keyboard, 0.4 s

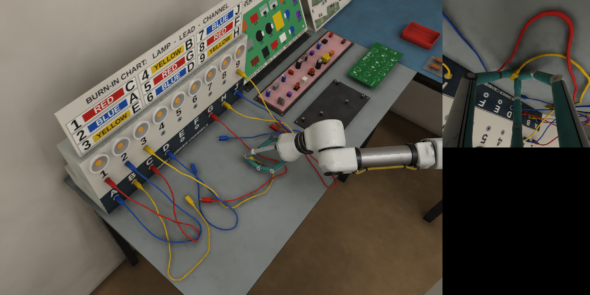R 98 939 620, -63 74 24, -35 0 -94, 6, tips 0 -14 199, 5 6 196, -4 6 197. Base. Camera 957, 1 82 58, 100 -1 0

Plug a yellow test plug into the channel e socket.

> a47 r35 s6 k1 e6 l1 thumb 0 -9 6 index 3 9 5 middle -5 7 5
